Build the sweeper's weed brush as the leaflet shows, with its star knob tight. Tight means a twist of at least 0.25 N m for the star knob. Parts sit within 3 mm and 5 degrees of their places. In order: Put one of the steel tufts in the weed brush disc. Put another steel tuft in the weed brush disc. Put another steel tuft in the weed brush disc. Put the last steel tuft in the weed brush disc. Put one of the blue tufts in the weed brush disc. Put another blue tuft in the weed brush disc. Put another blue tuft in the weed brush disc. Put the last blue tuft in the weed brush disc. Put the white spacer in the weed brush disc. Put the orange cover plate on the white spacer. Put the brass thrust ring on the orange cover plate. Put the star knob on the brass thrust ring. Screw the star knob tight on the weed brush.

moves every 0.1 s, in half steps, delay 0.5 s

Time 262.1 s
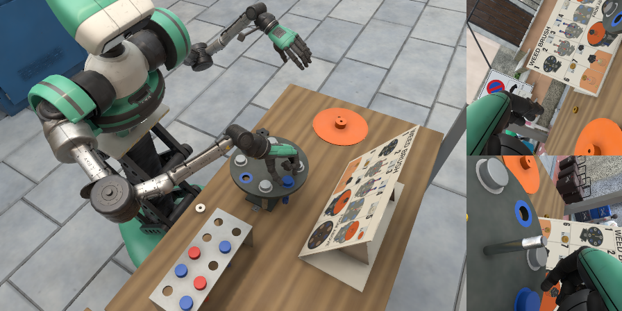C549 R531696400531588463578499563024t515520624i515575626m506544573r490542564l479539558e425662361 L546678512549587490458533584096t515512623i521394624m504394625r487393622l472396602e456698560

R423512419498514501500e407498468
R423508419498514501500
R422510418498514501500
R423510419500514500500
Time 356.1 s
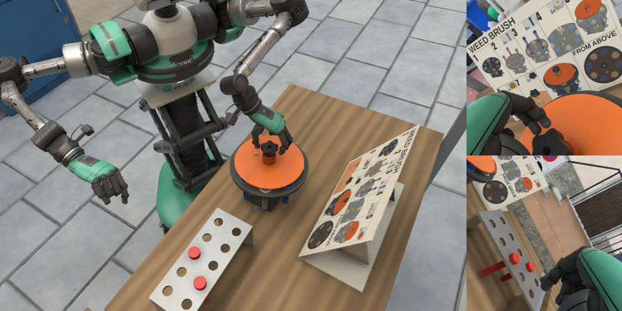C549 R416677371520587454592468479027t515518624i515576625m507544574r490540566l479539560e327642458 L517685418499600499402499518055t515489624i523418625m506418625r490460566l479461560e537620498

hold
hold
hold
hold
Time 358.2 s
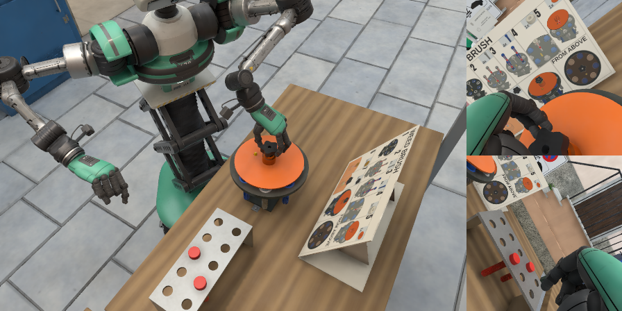C549 R416677371520587454592467479027t515518624i515576625m507544574r490540566l479539560e327642458 L517686418499600500419499559042t515482624i523425625m506425625r490460562l479460556e541620503

L500498500497596501500
L500498500498596499500r499499499l500499499
L501500498498598499500
L500500500498604499500
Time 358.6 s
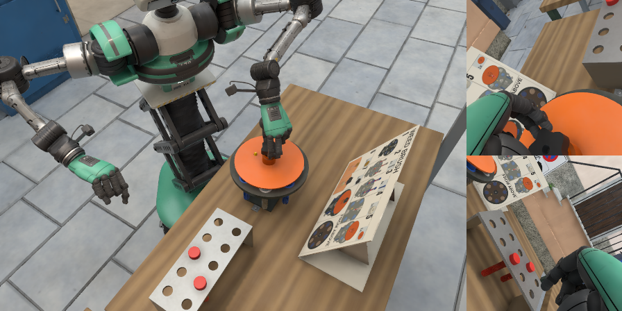C549 R416677371520587454592468479027t515518624i515576625m507544574r490540566l479539560e327642458 L517686418499600501474499597042t515482624i524425625m506425625r491460559l479460553e552625517

L500500500500610500500t500481496r500499499
L502502501500616500500e453528414
L499502502500618500500
L499502502498618499500
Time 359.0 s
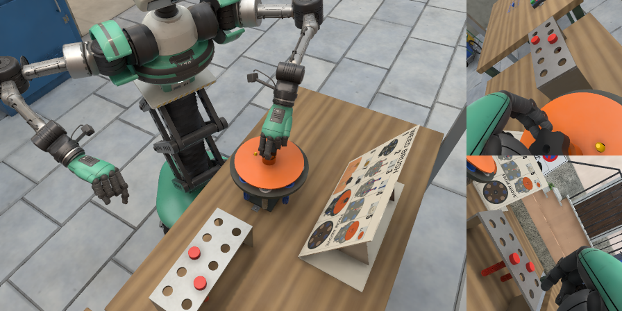C549 R416677371520587454592468479027t515518624i515576625m507544574r490540566l479539560e327642458 L517686418499600501539500592042t516482624i524425625m506426625r490459557l479459552e555634520

L499502502501600498500
L500502504501576498500t498482496r500499499
L500502504502544497500
L501500503502520497500
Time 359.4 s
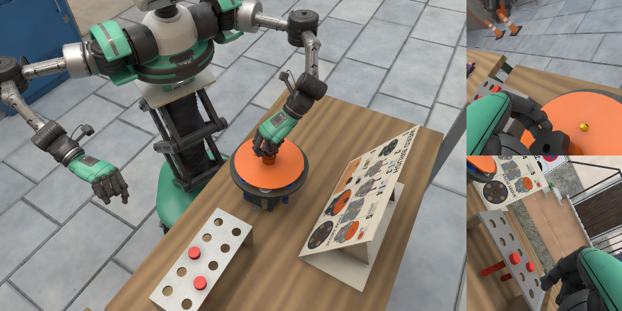C549 R416677371520587454592468479027t515518624i515576625m507544574r490540566l479539560e327642458 L517685418499600500595501533042t517482624i524424625m506425625r490458556l478458551e550643508

hold
hold
hold
hold
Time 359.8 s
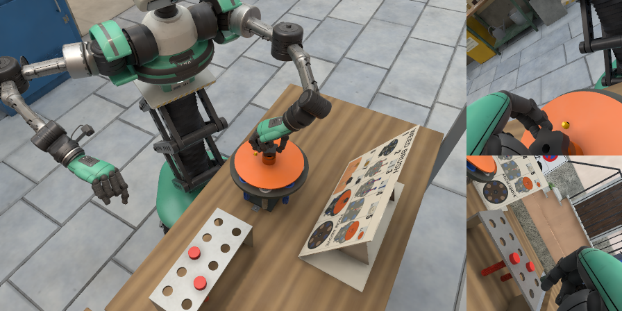C549 R416677371520587454592468479027t515518624i515576625m507544574r490540566l479539560e327642458 L517685418498600500596502472042t516482624i524425625m506425625r490457556l478458551e536644491

Lt502481497
L502502501
L502504501
hold
hold
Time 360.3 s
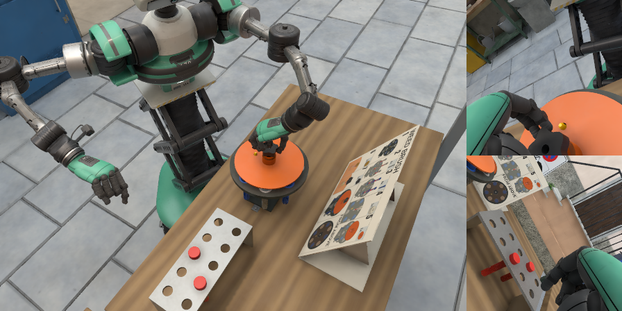C549 R416677371520587454592468479027t515518624i515576625m507544574r490540566l479539560e327642458 L517685418499600501595501468042t515482624i524425625m506425625r490457556l478458551e533644488

L502502501500496500500t501489499i500505500m500505499
L502502501500492500500t500499500i500501500m500501500
L503502499500482500500t500501500i500499500m500499500e520496514
L503502499500472500500t501501500i500498500m500499500
L503502499500452500500t501502500i500498500m500498500
L502500501500432500500t501503500i500498500m500498500
L502498501499412502500t500504500i499496500m500495500r500501502l500501501e572498579
L502496501499398502500t500503500m500495500r500502506l500501503
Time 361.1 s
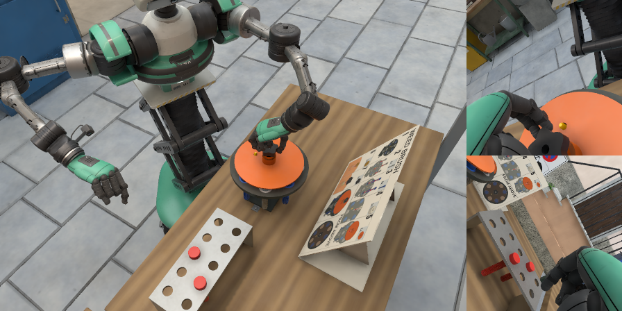C549 R416677371520587454592467479027t515518624i515576625m507544574r490540566l479539560e327642458 L517685418500600501595500470043t514483624i524425626m506425625r490457556l478458551e534644489

L500496500499392502500m500497500r500501504l500501503
L498496499499390502500i500499500r500503504l501502505e544472582
L498496499499394502500m500501500r500502504l500500503
L497496501499398502500l500500503
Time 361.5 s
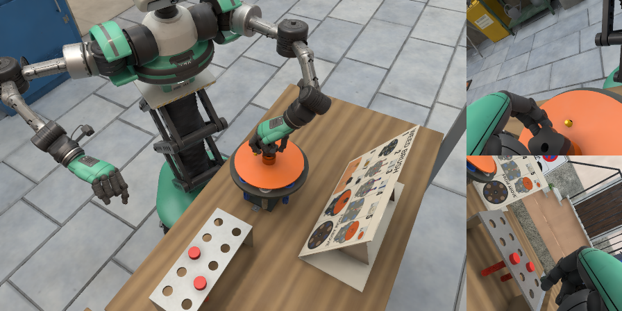C549 R416677371520587454592467479027t515518624i515576625m507544574r490540566l479539560e327642458 L517686418500600501600500500048t515485624i524422626m506422626r490457556l478458551e542644496

L497498501499402502500r500500502l500500502e503444530
L497498501499402502500r500500502
L498498499499402502500
L498498499500398500500r500499501l501500501
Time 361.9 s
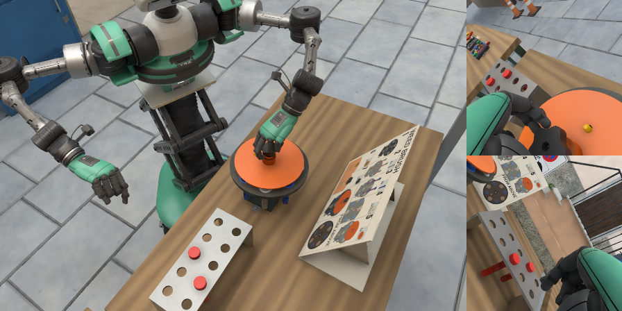C549 R416677371520587454592468479027t515518624i515576625m507544574r490540566l479539560e327642458 L517686418500600502576499565055t515488624i523419626m507417626r490459561l478460555e553641513

L498498499502394501500r500499501e466460455
L498500499503392499500
L498500499503390499500e447468429
L500500500501388498500
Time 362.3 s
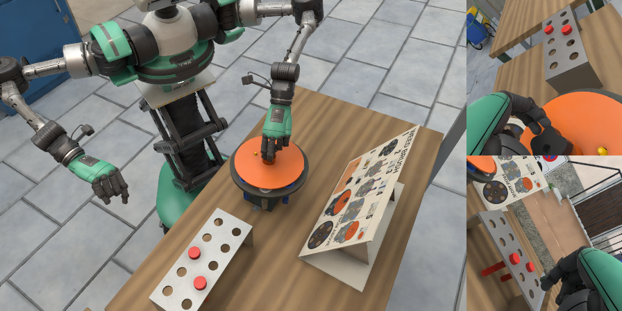C549 R416677371520587454592468479027t515518624i515576625m507544574r490540566l479539560e327642458 L517686418499600501517499599055t515488624i523418626m506418626r490461565l478460558e555630520

L500498500501388498500
L499502502503388499500e431504420
L499502502504388500500
L499502502503388499500e428520430
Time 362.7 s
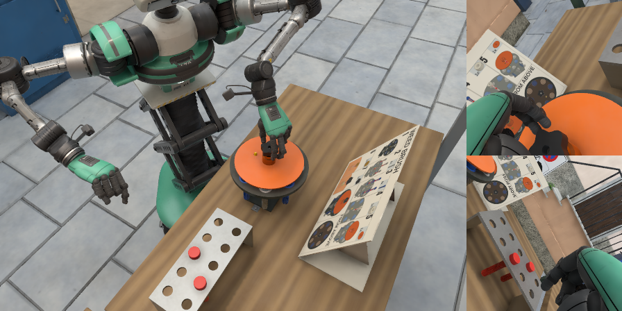C549 R416677371520587454592468479027t515518624i515576625m507544574r490540566l479539560e327642458 L517686418498600500449499586055t515488624i523418626m506418626r490460566l479460559e549623513

L498502503503398499500
L498502503503416499500
L499500502502442501500
L499500502500470500500
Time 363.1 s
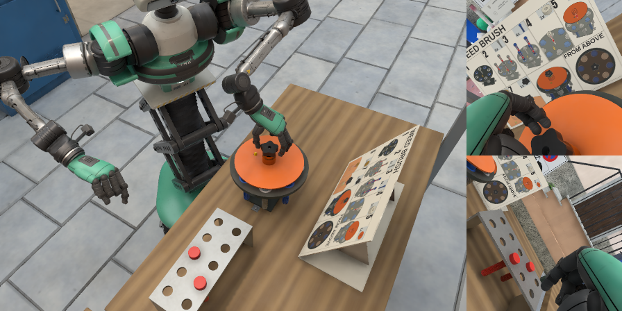C549 R416677371520587454592468479027t515518624i515576625m507544574r490540566l479539560e327642458 L517686418499600499407500537055t515488624i523418626m506418626r490460566l479460559e537621498

L499500502
hold
hold
hold
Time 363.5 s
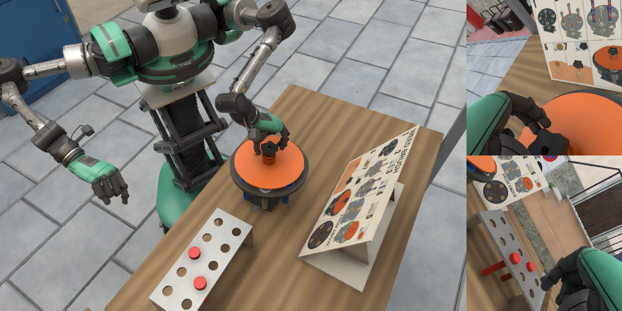C549 R416677371520587454592468479027t515518624i515576625m507544574r490540566l479539560e327642458 L518686418500600500408500460055t515488624i523418626m506418626r490460566l479460559e526626486

hold
L500496500499504502500t500495500i500505500m500505500
L500496500501508503500
L500496500502512501500t500495500i500505500m500505500
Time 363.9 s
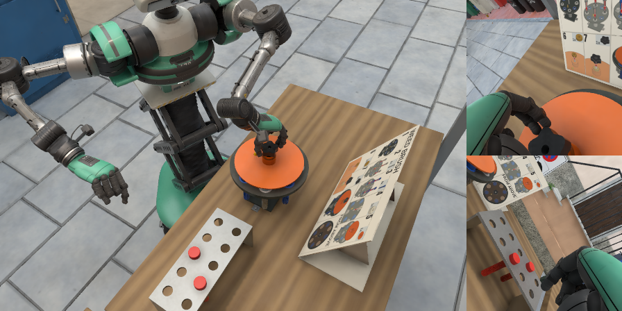C549 R416677371520587454592468479027t515518624i515576625m507544574r490540566l479539560e327642458 L517686419501600500414500448055t515488624i523418626m506418626r490460566l479460559e523627485

L500498500500518500500t500496500i500505500m500506500
L500498500500532500500t500501500i500505500m500506500e514482515
L500498500500546500500t500498500i500501500m500502500
L497498501500564500500t500490498i500504499m500504498r500500498l500500499
L498498499499582502500t501482497i500507498m500507497r500500497l500500497
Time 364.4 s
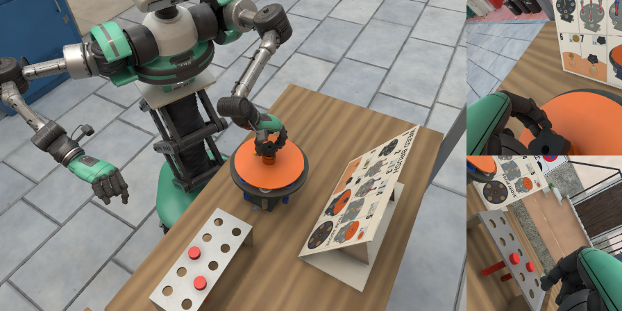C549 R416677371520587454592468479027t515518624i515576625m507544574r490540566l479539560e327642458 L517686418499600500413499451047t515485624i523423626m506423626r490460566l479460559e524627485

L498496499499600502500t500481496i499509498m500509497e558474560
L500496500499610502500t500481496i499510498m500511497r500500497l501500498
L500496500497616501500r500500497l501500498
L500494500497616501500r500500497l500500498e570508583
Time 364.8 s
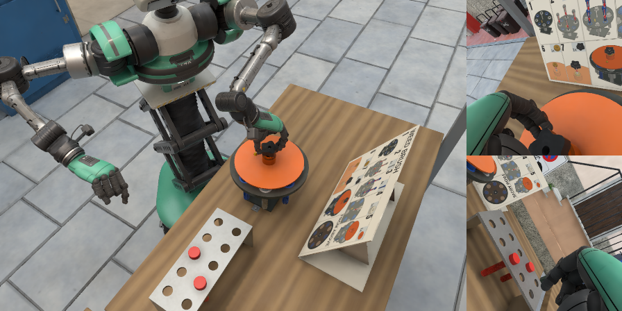C549 R416677371520587454592468479027t515518624i515576625m507544574r490540566l479539560e327642458 L517686418500600500403500474045t516485625i523425626m506425626r490460566l479460559e527624488

L500496500498616499500r500500497l500500498
L500496500498616499500e553522575
L500496500497612501500r500499497l500499498
L500496500499606502500
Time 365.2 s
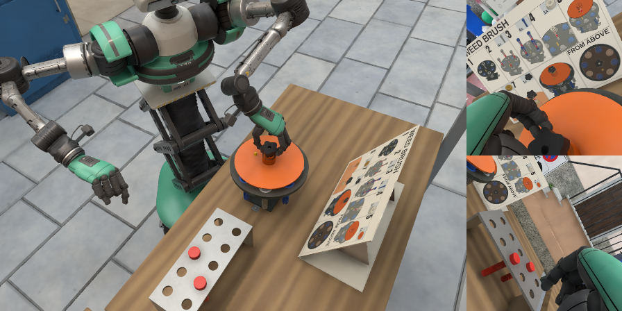C549 R416677371520587454592468479027t515518624i515576625m507544574r490540566l479539560e327642458 L517686418499600501405499532042t515482624i524426625m506425625r490460563l479460556e537620499

L503496499499598502500
L503496499497594501500r499499499l500499498
L503496499497594501500
L503498499499600502500
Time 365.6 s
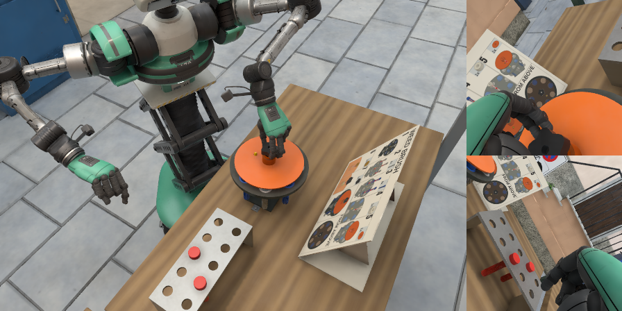C549 R416677371520587454592468479027t515518624i515576625m507544574r490540566l479539560e327642458 L517686418500600501466499594042t515482624i524426625m506425625r491460559l479460554e550623514

L503498499502604501500r500499499
L501498498502610501500
L501498498502616501500
L500500500501618503500e433514400
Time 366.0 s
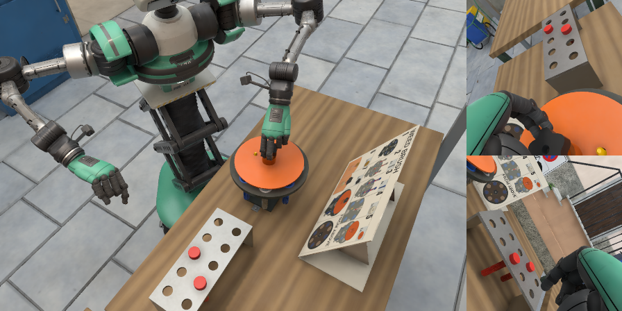C549 R416677371520587454592468479027t515518624i515576625m507544574r490540566l479539560e327642458 L517686418500600501533499594042t516482624i524426625m507425625r490459557l478459551e555632520

L500500500502614501500t497482496r500499500
L499500502502596501500
L499500502503574499500
L499498502503542499500
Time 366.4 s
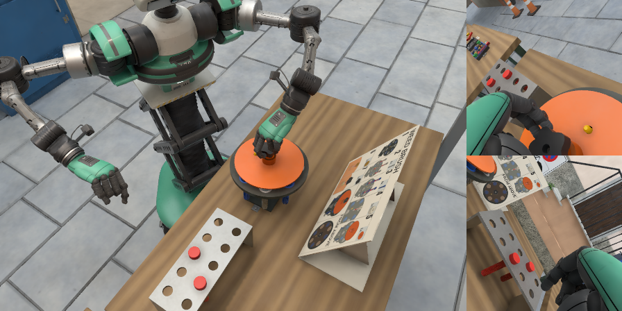C549 R416677371520587454592468479027t515518624i515576625m507544574r490540566l479539560e327642458 L517686418501600500587499549042t517482624i524425625m507425625r490458556l478458551e553642512

hold
L499498502502504501500
hold
hold
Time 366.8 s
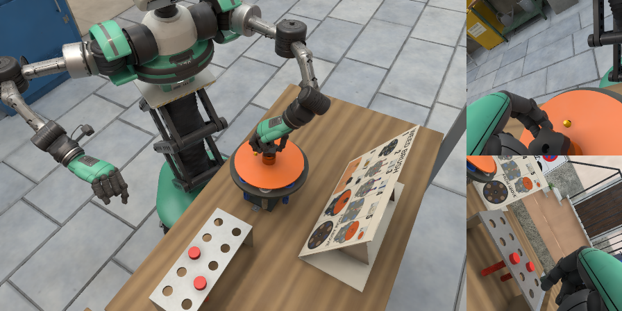C549 R416677371520587454592468479027t515518624i515576625m507544574r490540566l479539560e327642458 L517686418500600499598500480042t517482624i524425625m507425625r490457556l478458551e539644494

hold
L500498500503496499500t499491499i499505500m500506499
L500498500501490498500t500499500i500499500m500500501
L500498500500482500500t500501500m500499500
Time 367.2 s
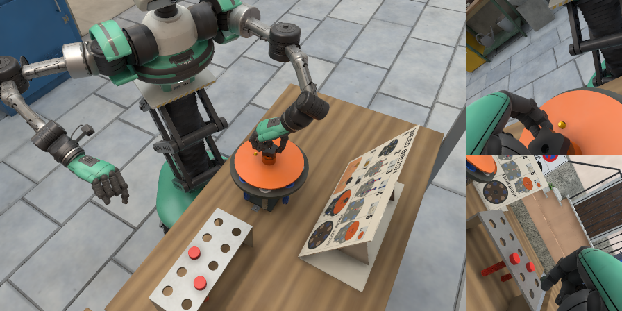C549 R416677371520587454592468479027t515518624i515576625m507544574r490540566l479539560e327642458 L517686418500600499595500468042t516482624i524425625m507425626r490457556l478458551e534643489

L500500500500472500500t500501500i500498500m500499500
L501500498500452500500t500501500i500498500m500498499e546500541
L501500498500434500500t501502500i500497500m500498500
L502498501499414502500t500505500i500495500m500495500r500501502l500501503e570496578
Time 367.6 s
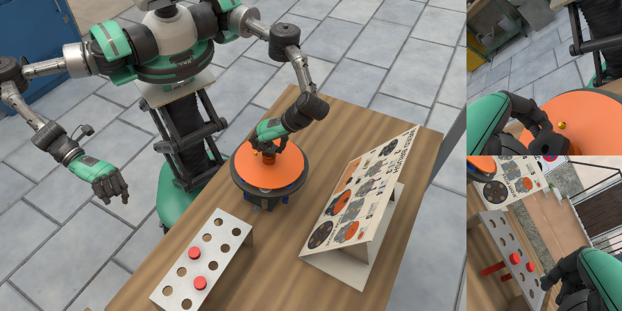C549 R416677371520587454592468479027t515518624i515576625m507544574r490540566l479539560e327642458 L517686418500600500595500468042t516482624i524425625m507425626r490457556l478458551e533643489

L502498501499398502500t500504500i500497500m500496500r500502506
L501496503499390502500r500501505l501502506
L499498502499390502500l500501504e544472582
L497498501499394502500i499500500r500500502l500500502
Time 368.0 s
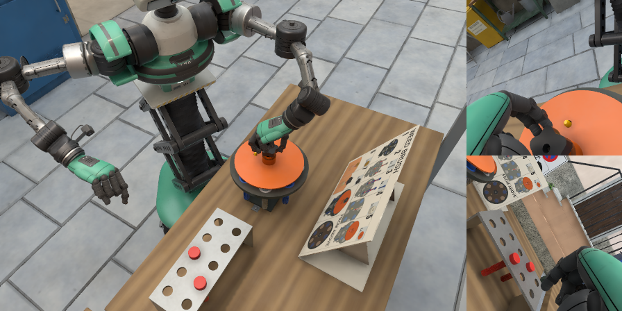C549 R416677371520587454592468479027t515518624i515576625m507544574r490540566l479539560e327642458 L517686418501600500600499493047t515484624i524422625m507422626r490457556l478458551e539644493

L498498499499398502500r500500502l500500502
L497498501499402502500e503444530
L497496501499404502500r500500502
L499498502499402502500l500500501
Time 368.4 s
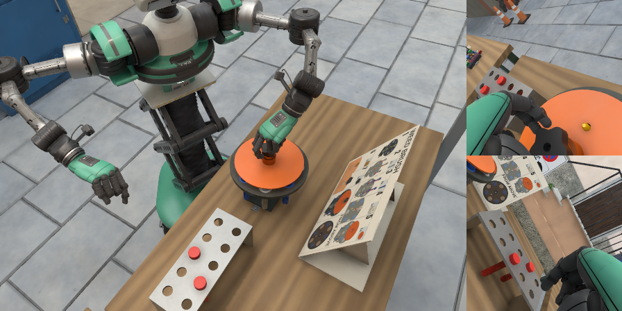C549 R416677371520587454592468479027t515518624i515576625m507544574r490540566l479539560e327642458 L517686418500600501581499558055t515488624i524418625m507418626r490459561l479460556e551642509

L498500499502398501500
L499500497502394501500r500501501l501500501e466460455
L499498497502392501500
L500500500501390498500r500501501e447470429
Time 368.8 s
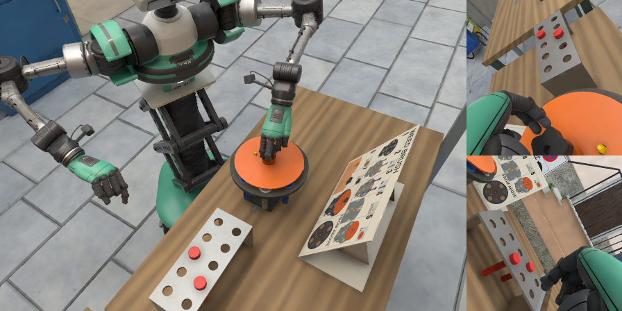C549 R416677371520587454592468479027t515518624i515576625m507544574r490540566l479539560e327642458 L517686418500600501525499597055t515488624i523418625m507418626r490459563l478461558e555634520

L500498500503388499500
L500500500503388499500e430488417
L499502502503388499500
L499500502503388499500
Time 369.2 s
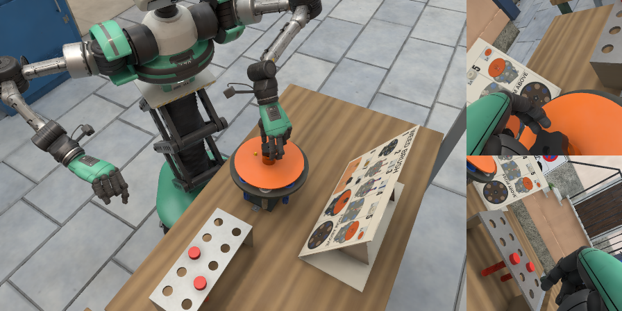C549 R416677371520587454592468479027t515518624i515576625m507544574r490540566l479539560e327642458 L517686418498600501457499590055t515488624i523418625m507417626r490459565l479461559e551625516

L498500503503388499500e431524429
L498502503503396499500
L498502503503416499500
L499502502502442501500
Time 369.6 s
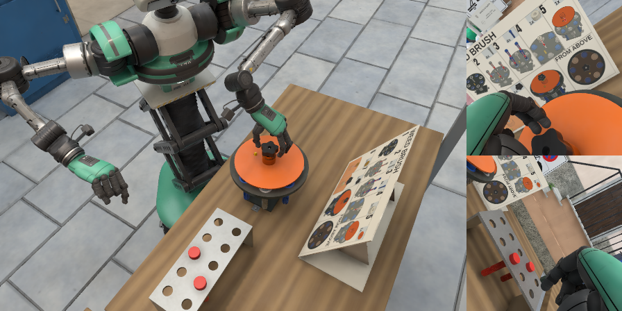C549 R416677371520587454592468479027t515518624i515576625m507544574r490540566l479539560e327642458 L517686418498600499407499537055t515488624i523418625m507417626r490460566l479461559e541621502

L499500502502472501500
hold
L499500502500500500500
L500500500
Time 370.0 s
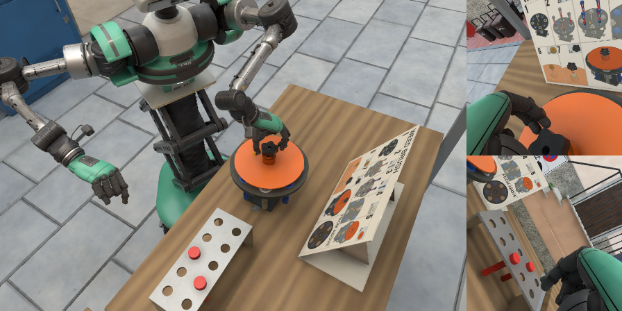C549 R416677371520587454592468479027t515518624i515576625m507544574r490540566l479539560e327642458 L517686418500600499406500465055t515488624i523418625m507417626r490460566l479461559e528624488

Lt500497500i500502500m499503499
L500500500500502500500t500495500i500505500m499506499
L500500500498506499500t500495500m500505500
L500500500498512499500t500496500i500505500m500504500
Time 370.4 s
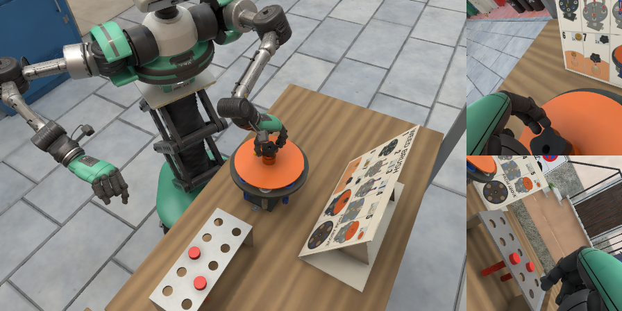C549 R416677371520587454592468479027t515518624i515576625m507544574r490540566l479539560e327642458 L517686419500600500414500448055t515488624i523418625m507417626r490460566l479461559e524628485

L500498500500518500500t500496500i500505500m500504500
L500498500500530500500t499500500i501500500m500501500e513484513
L500498500500544500500t500493499i500503499m500502499r500500499
L500498500500562500500t500486498i499506499m500506499r500500497l500500497
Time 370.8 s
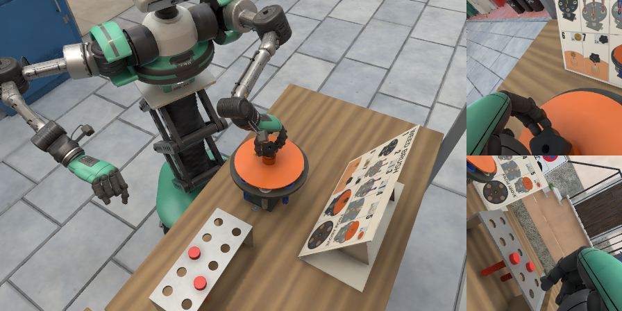C549 R416677371520587454592468479027t515518624i515576625m507544574r490540566l479539560e327642458 L517686418500600500414500449050t515486624i523421625m506421625r490460566l479461559e524628485

L500500500500580500500t501481497i499509499m500509498e546478544
L500498500499598502500i499509499r500500497
L501498498499610502500t501482496i499511498m500510497r500500497l501500498e565478571
L501498498499614502500r500500497l501499498
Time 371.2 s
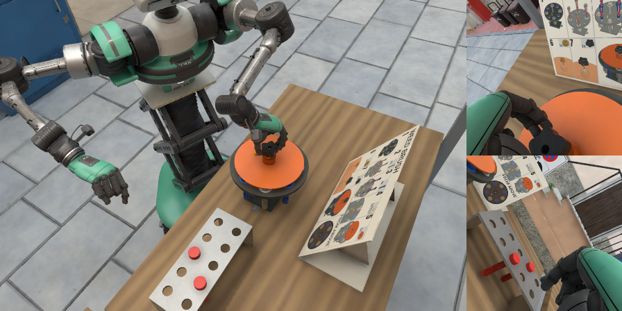C549 R416677371520587454592468479027t515518624i515576625m507544574r490540566l479539560e327642458 L517686418500600500407500463045t515484624i524423626m506424625r490460566l479461559e525626486

L500496500497616501500t501481496r500500497l500499498
L500496500497616501500i499509499r500500497l500500498e565520583
L500496500498616499500l500500498
L501496498498612499500
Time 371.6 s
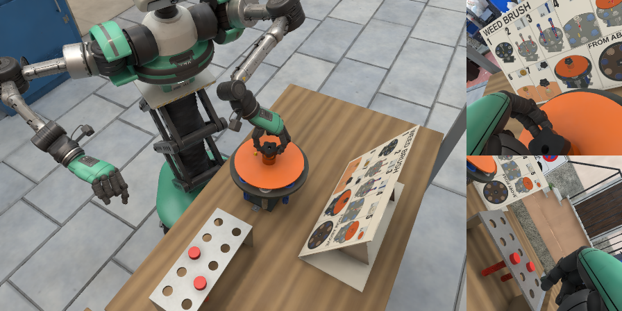C549 R416677371520587454592467479027t515518624i515576625m507544574r490540566l479539560e327642458 L517686418499600500402499520042t515482624i524424625m506424625r490460562l479461556e534622495

L501498498497606501500m501509498r499499499l500499498e531532546
L501498498499600502500
L501498498499596502500
L502498497499594502500i499510498r500499499l500499499
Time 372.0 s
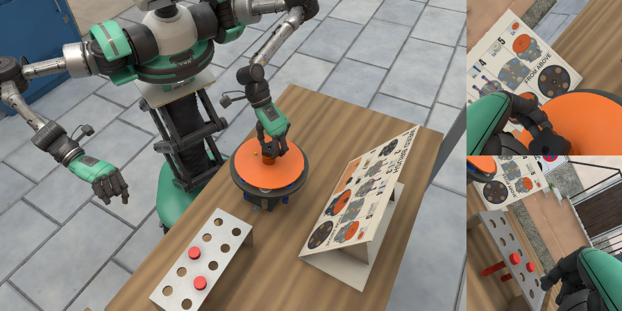C549 R416677371520587454592468479027t515518624i515576625m507544574r490540566l479539560e327642458 L517686418499600501446499584042t515482624i524425625m506425625r491460559l479460553e547622510

L504498498499598502500
L503500499500604500500
L501500498502610501500t498481496r500498499
L501500498502614501500
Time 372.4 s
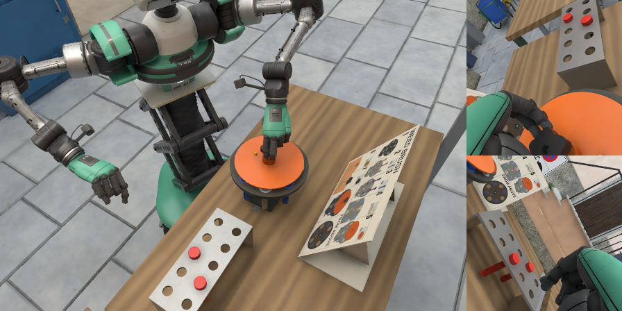C549 R416677371520587454592467479027t515518624i515576625m507544574r490540566l479539560e327642458 L517686418499600501516499599042t516482624i524425626m506425625r490459557l478459552e554628520

L500502500502618501500
L500502500502616501500
L499500502503600502500e414494405
L499500502504576500500
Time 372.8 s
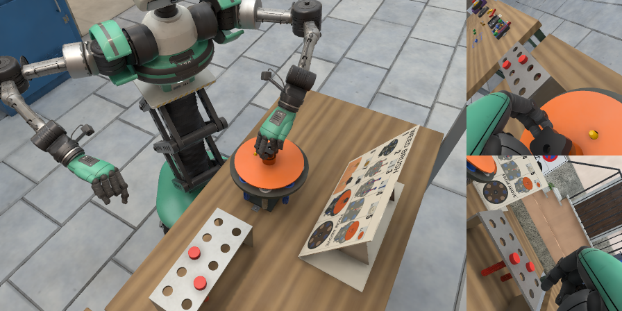C549 R416677371520587454592468479027t515518624i515576625m507544574r490540566l479539560e327642458 L517686418500600500575499567042t518482624i524425625m507425625r490459556l478458551e554639516

L499500502503544499500
hold
L499500502502504501500
hold
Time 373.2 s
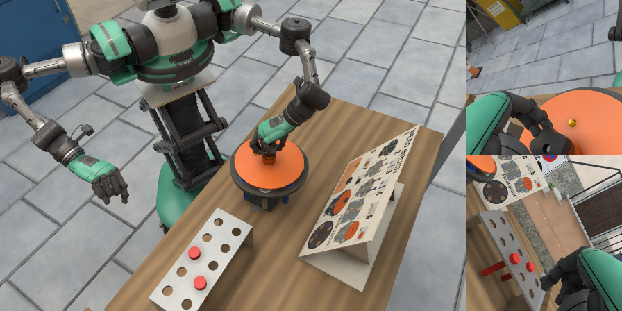C549 R416677371520587454592468479027t515518624i515576625m507544574r490540566l479539560e327642458 L517686418500600500600500494042t517481624i524424625m507425625r490457556l478458551e543644498

hold
L500500500501496498500t499490498i499506499m500506498
L500500500501492498500t500499500i500501500m500501500
L500500500500482500500t500501500i500499500m500499500
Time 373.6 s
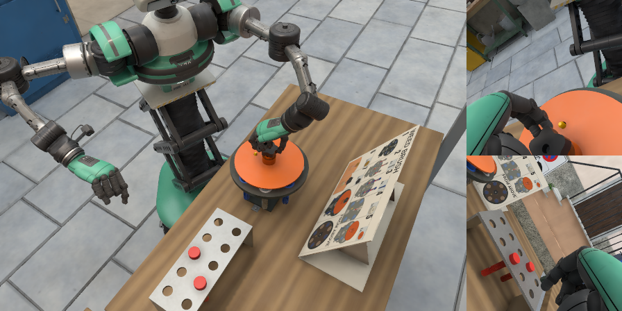C549 R416677371520587454592467479027t515518624i515576625m507544574r490540566l479539560e327642458 L517686418500600500595500468042t516481624i524424625m507424625r490457556l478458551e533643489

L500500500500472500500t500501500i500498500m500499500
L501500498500452500500t501501500i500498500m500498500
L500498500500434500500t501502500i500497500m500497500e559500561
L502498501499414502500t501505500i500496500m500495500r500501502l500501501
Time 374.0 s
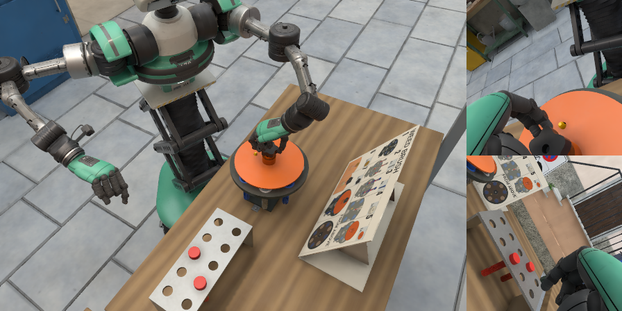C549 R416677371520587454592468479027t515518624i515576625m507544574r490540566l479539560e327642458 L517686418500600501595500470043t516482624i524424625m507424625r490457556l478458551e533643488

L502496501499398502500t500504500i499497500r500502506l501502505
L502498501499390502500m500498500r500501505l500502504e560486591
L500496500499390502500r500501503l501502504
L499496502499394502500t499500500r500500502l501502503e531458569
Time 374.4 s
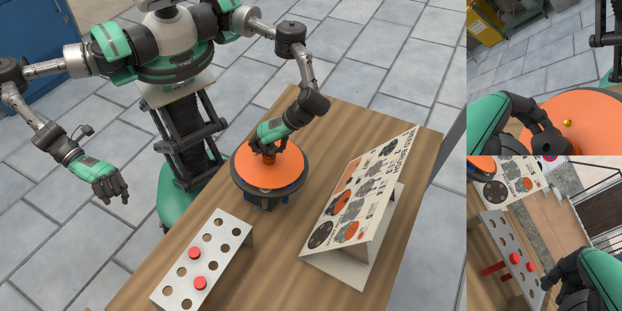C549 R416677371520587454592468479027t515518624i515576625m507544574r490540566l479539560e327642458 L517686418501600501600499494047t515484624i525422625m507422625r490457556l478458551e539644493

L497498501499398502500r500500502
L497498501499402502500r500500502l500500502e504440533
L497498501499404502500r500500502
L500496500499402502500r500500502
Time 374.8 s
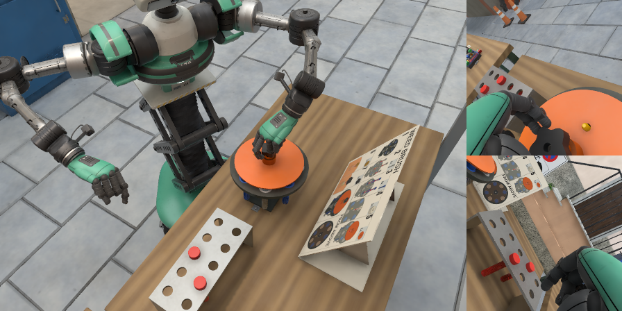C549 R416677371520587454592468479027t515518624i515576625m507544574r490540566l479539560e327642458 L517686418500600502581499558055t516488624i524418625m507418625r490459561l478460555e551643509

L498498499502398501500l500499501
L498500499502394501500r500501501e466460455
L498500499501392498500r500501501l500500501
L500500500501390498500
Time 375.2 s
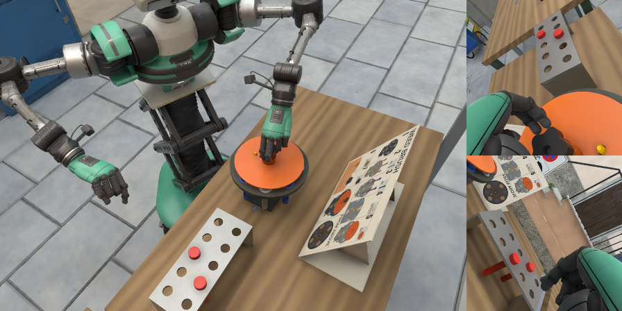C549 R416677371520587454592468479027t515518624i515576625m507544574r490540566l479539560e327642458 L517686418499600501525499597055t515488624i524418625m507418625r490459563l479462558e555634520

L500498500503388499500e438482419
L500500500503388499500
L500500500503388499500e428498421
L499502502503388499500
